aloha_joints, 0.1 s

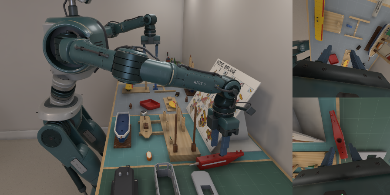R joints 86 51 -105 65 97 -74 1, 537 -410 68, -2 2 -100, 20 -98 -2, 45. L joints 84 76 -71 116 94 -103 129, 379 352 235, 0 0 -100, 100 -2 0, 58. Torso joints 383. Base. Camera 260 -1085 500, 6 94 -34, 100 -7 -2
[1.467, 1.328, -1.235, 2.027, 1.648, -1.792, 2.258, 0.53, 1.510, 0.898, -1.828, 1.133, 1.692, -1.299, 0.019, 0.41, 0.383, 0.000, 0.000, 0.000]

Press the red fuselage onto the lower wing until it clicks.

[1.467, 1.328, -1.235, 2.027, 1.648, -1.792, 2.258, 0.53, 1.507, 0.902, -1.829, 1.144, 1.685, -1.291, 0.026, 0.41, 0.383, 0.000, 0.000, 0.000]
